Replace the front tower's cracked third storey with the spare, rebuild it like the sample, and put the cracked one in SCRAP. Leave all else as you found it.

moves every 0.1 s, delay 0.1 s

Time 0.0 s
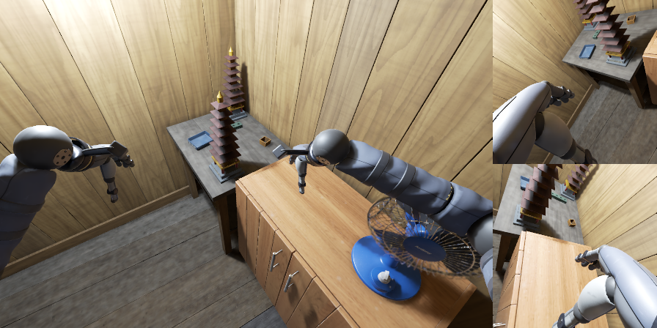C545 R540625364500600500492500600096t515488623i521606624m504606625r487607622l472604602e609587295 L421610344500600500508500400096t515512623i521394624m504394625r487393622l472396602e388604261 E497544

hold
R500499500
R499497499500501500500
R499493498499502501500e502491503
R498489497498503502500e503483506
R498484496497505503500e503480507
R499481494496507503500e502476508
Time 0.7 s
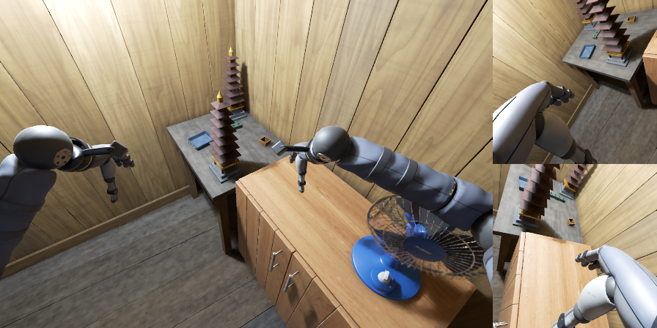C545 R539622364499600499495501600096t515488623i521606624m504606625r487607622l472604602e610583297 L421610344500600500508500400096t515512623i521394624m504394625r487393622l472396602e388604261 E497544

R501479492495508503500e504471507
R503477490494510502500e504466507
R506475488494512502500e504464505
R508474487494513502500e505463502
R512474486494515502500e506461499
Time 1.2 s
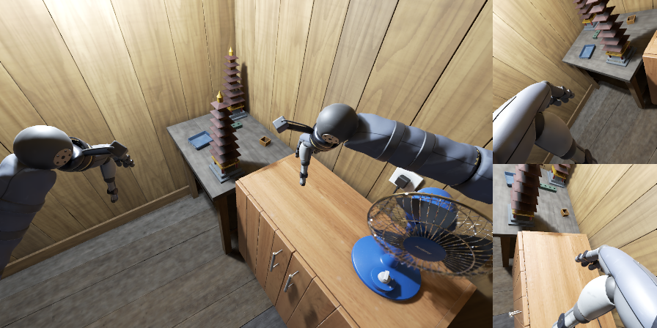C545 R540611359493599490512511599096t515488623i521606624m504606625r487607622l472604602e612567300 L421610344500600500508500400096t515512623i521394624m504394625r487393622l472396602e388604261 E497544

R515474485494517501500e507461496 Le500501500
R516475484494517501500e505462494
R516477483495517501500e506465491
R516479483495517500500e506470490
R516481485496516500500e506474489
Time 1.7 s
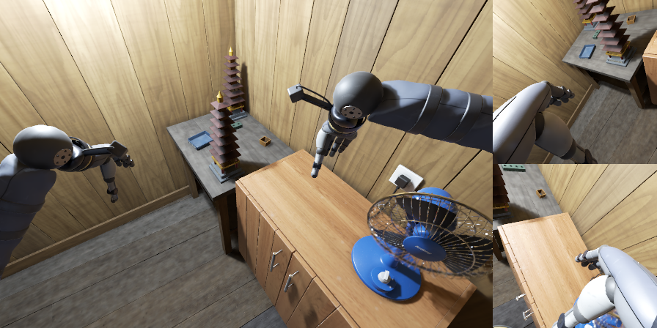C545 R547597350486598484542521588096t515488623i521606624m504606625r487607622l472604602e616547297 L421610344500600500508500400096t515512623i521394624m504394625r487393622l472396602e388604261 E497544

R515483486496514500500e505477489
R512487488497512500500e503481491
R509490490498510500500e502486493
R506493493498507500500e502492495
R504496497e501496497
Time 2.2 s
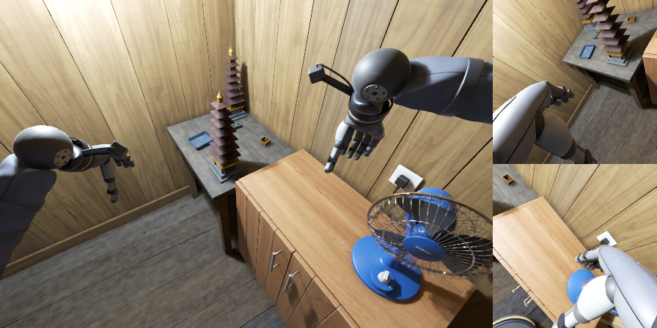C545 R555589343481597482563526574096t515488623i521606624m504606625r487607622l472604602e618535292 L421610344500600500508500400096t515512623i521394624m504394625r487393622l472396602e388604261 E497544

hold
R500500500500500500500
hold
hold
L498508494503499498500
